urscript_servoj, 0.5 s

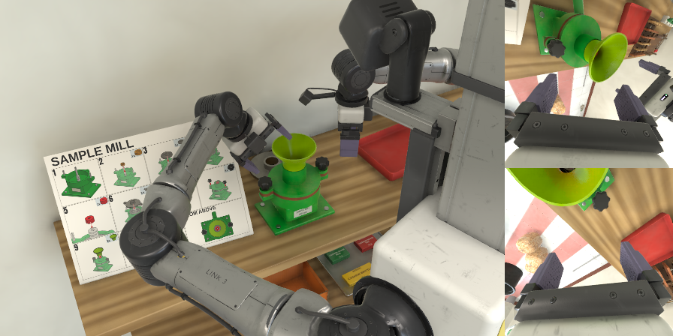R joints 89 58 -80 120 95 -99 23, 439 -266 229, 0 0 -100, 64 -77 0, 94. L joints 84 12 -76 80 107 -73 47, 532 -101 242, -20 -58 -79, -25 -75 61, 94. Torso joints 341. Base. Camera -194 603 1026, 57 -52 -64, -70 -72 -5
servoj([1.5560, 1.0192, -1.3880, 2.1025, 1.6556, -1.7198, 0.3979]) # right
rq_move(0) # right
servoj([1.4666, 0.2078, -1.3263, 1.3998, 1.8728, -1.2763, 0.8243]) # left
rq_move(0) # left
set_torso([0.341])
set_base([0.000, 0.000, 0.0000])

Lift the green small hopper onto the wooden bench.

servoj([1.5563, 1.0216, -1.3876, 2.1046, 1.6551, -1.7191, 0.4017]) # right
servoj([1.4517, 0.1599, -1.3267, 1.3175, 1.8677, -1.2764, 0.7688]) # left
rq_move(109) # left
set_base([0.000, 0.000, 0.0003])
